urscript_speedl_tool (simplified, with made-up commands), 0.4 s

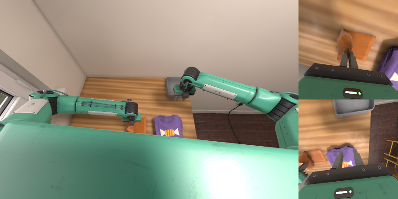R 196 637 372, 0 100 0, 100 0 3, 34. L -116 766 259, -10 99 1, 99 10 3, 7. Base. Head 6 60. Camera 857, 0 87 50, 100 0 0

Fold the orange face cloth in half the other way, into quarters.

right: speedl(in_tool([0.000, 0.001, 0.000, 0.00, 0.00, 0.00]), a=5)
right: rq_move(176)
left: speedl(in_tool([-0.001, 0.064, 0.036, 0.24, 0.00, 0.00]), a=5)
left: rq_move(241)
set_base([0.000, 0.000, 0.000])
set_head([0.00, 0.00])
